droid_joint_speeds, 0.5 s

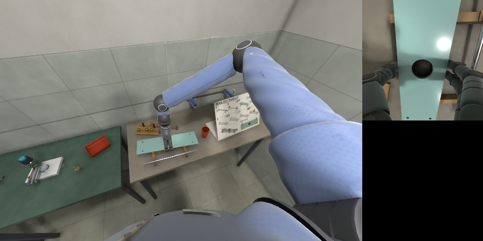R joints 94 15 -121 109 -60 -5 -3, 629 19 29, 0 0 -100, -100 -7 0, 107, tips 0 -66 177, 15 64 178, -15 64 179. Torso joints 795. Base. Camera 137 -14 789, 67 -9 -74, -14 -99 0

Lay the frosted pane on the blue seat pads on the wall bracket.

[0.02, 0.01, 0.02, 0.02, -0.02, 0.02, 0.01, 0.40, 0.000, 0.005, -0.001, 0.000, 0.000, 0.000, 0.000, 0.000, 0.000, 0.000, 0.000, 0.000, 0.000]
